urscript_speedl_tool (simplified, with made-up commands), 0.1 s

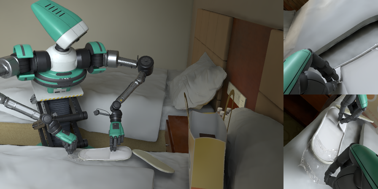R -322 785 1268, 3 100 0, 100 -3 5, 0, tips 14 41 124, 17 50 125, 6 45 63, -10 43 56, -22 42 51. L -109 774 1304, 1 100 -7, -14 7 99, 0, tips 13 -40 124, 23 -52 126, 6 -54 125, -10 -43 56, -22 -42 51. Camera 819, 2 34 94, 100 -5 0

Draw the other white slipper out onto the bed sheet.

right: speedl(in_tool([0.006, -0.021, -0.019, -0.38, 0.09, 0.00]), a=5)
right: rq_move(255)
right: set_thumb([0.000, 0.000, 0.000])
right: set_index([0.000, 0.000, 0.000])
right: set_middle([0.000, 0.000, 0.000])
right: set_ring([0.000, 0.000, 0.000])
right: set_little([0.000, 0.000, 0.000])
left: speedl(in_tool([-0.001, -0.003, -0.015, 0.00, 0.00, 0.00]), a=5)
left: rq_move(255)
left: set_thumb([0.000, 0.000, 0.000])
left: set_index([0.000, 0.000, 0.000])
left: set_middle([0.000, 0.000, 0.000])
left: set_ring([0.000, 0.000, 0.000])
left: set_little([0.000, 0.000, 0.000])
